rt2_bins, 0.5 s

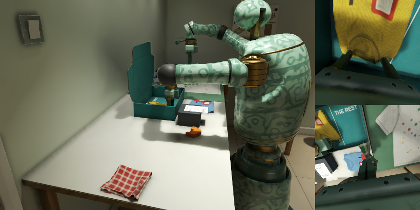R 472 -172 1015, 0 -1 -100, 18 -98 1, 3. L 503 56 801, -2 3 -100, 19 -98 -3, 88. Base. Camera 91 1106 1266, 40 -84 -37, -91 -42 0

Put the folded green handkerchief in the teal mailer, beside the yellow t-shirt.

0 128 128 128 128 128 128 248 127 131 129 129 127 128 32 128 128 128
